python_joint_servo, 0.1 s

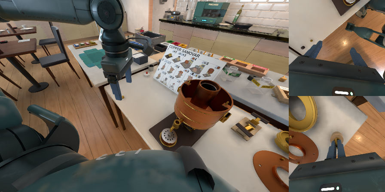R joints 90 69 -113 43 -73 75 -43, 427 -666 62, 0 0 -100, 26 -97 0, 6. L joints 143 52 -121 126 123 -84 -18, 330 200 282, 0 0 -100, -99 -15 0, 90. Torso joints 316. Base. Head 22 45. Camera 105 30 507, 66 26 -70, 37 -93 0
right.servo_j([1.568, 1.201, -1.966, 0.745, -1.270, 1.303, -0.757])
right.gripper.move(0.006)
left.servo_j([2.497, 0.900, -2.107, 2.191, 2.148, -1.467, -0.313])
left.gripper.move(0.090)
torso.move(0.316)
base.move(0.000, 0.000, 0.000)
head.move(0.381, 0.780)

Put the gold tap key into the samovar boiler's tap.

right.servo_j([1.593, 1.210, -1.965, 0.760, -1.287, 1.321, -0.749])
right.gripper.move(0.000)
left.servo_j([2.497, 0.902, -2.108, 2.192, 2.148, -1.467, -0.313])
